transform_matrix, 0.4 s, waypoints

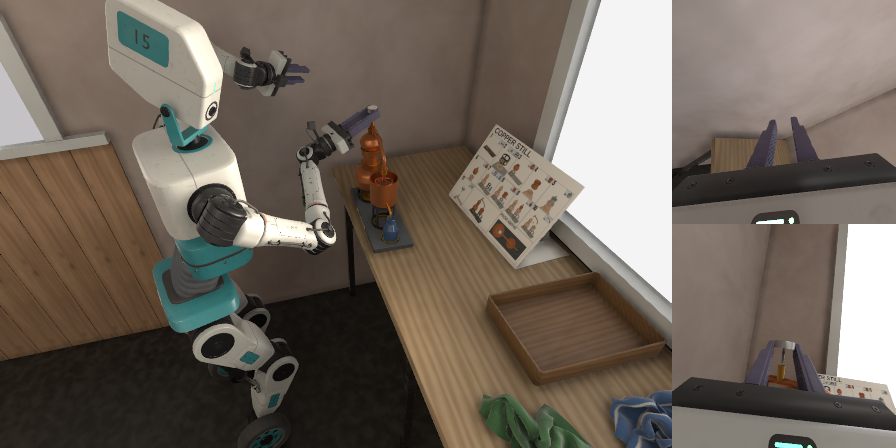R 646 39 363, 92 -8 38, -9 -100 0, 35. L 503 237 464, 86 41 -31, 45 -30 84, 27. Base. Camera -60 -1006 914, 36 69 -62, 86 -50 -6
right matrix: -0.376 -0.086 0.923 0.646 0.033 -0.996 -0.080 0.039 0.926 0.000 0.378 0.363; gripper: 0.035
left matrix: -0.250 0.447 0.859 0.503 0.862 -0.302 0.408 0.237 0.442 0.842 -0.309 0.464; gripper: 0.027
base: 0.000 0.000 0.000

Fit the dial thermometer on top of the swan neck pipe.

right matrix: -0.376 -0.086 0.922 0.646 0.033 -0.996 -0.079 0.038 0.926 0.001 0.378 0.353; gripper: 0.025
left matrix: -0.250 0.447 0.859 0.503 0.862 -0.302 0.408 0.237 0.442 0.842 -0.309 0.465
